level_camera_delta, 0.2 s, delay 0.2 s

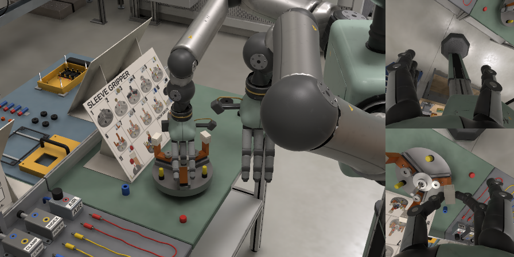R -35 953 1170, 1 100 -2, 6 -2 -100, 16, tips 0 -17 144, 23 78 145, 0 16 146, -23 89 140. L 129 679 854, 0 100 0, 6 0 100, 126, tips 0 76 145, 23 -74 147, 0 -74 147, -23 -74 147. Base. Camera 1119, 0 59 81, 100 1 0

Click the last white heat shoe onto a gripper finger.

R500509497500498500484t500526487i500502499m500462476r500501499 L500500500 B500500500
